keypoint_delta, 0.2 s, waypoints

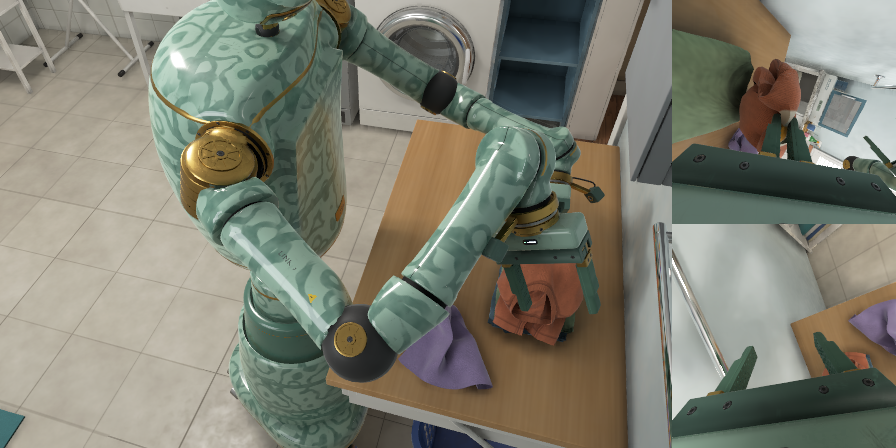R 255 639 437, 32 85 -42, -77 49 41, 80. L 338 827 670, -19 47 -86, -10 -88 -46, 10. Base. Camera 1790, -5 73 68, 100 6 0

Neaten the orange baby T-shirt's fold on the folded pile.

L503506507500504502499496497 B500500500
